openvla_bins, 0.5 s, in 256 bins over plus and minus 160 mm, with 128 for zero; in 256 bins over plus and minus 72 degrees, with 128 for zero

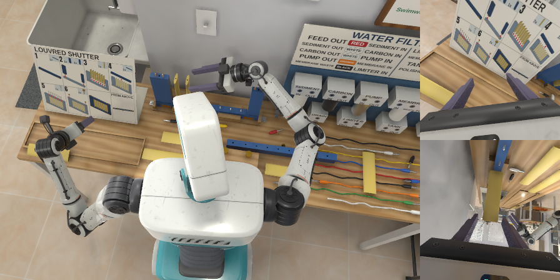R -62 -231 1325, -90 7 42, -12 90 -41, 70. L -510 -54 1342, 3 -30 95, 85 -49 -19, 96. Base. Camera 2106, 0 -42 -91

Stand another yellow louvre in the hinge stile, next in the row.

202 155 98 125 149 118 139 61 160 138 112 88 88 122 128 128 128
